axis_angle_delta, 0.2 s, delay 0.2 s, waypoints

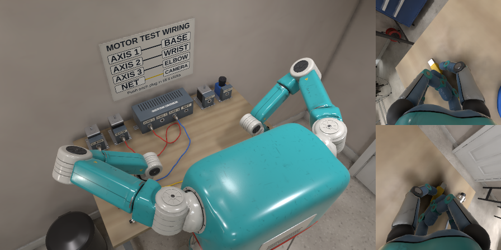R 308 -328 15, 1 -62 -79, -100 -3 1, 9, tips 0 -13 120, -17 0 77, 0 10 121, 11 0 99. L 294 371 13, -5 62 -79, 100 6 -1, 22, tips 0 12 122, -17 0 77, 0 -23 123, 11 0 98. Base. Camera -238 379 1048, 57 -30 -76, -45 -89 2

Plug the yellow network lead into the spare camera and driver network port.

right position: 0.0 0.0 0.0; gripper: 0.0; thumb: 0.0 0.8 -0.4; index: 0.0 0.0 0.2; middle: 0.0 -1.1 -0.6; ring: 0.4 0.0 -0.7
left position: 0.0 -0.2 0.2; gripper: 2.0; thumb: 0.0 0.0 0.0; index: 0.0 0.0 0.2; middle: 0.0 0.4 0.1; ring: 0.4 0.0 -0.5
base: 0.0 0.0 0.0
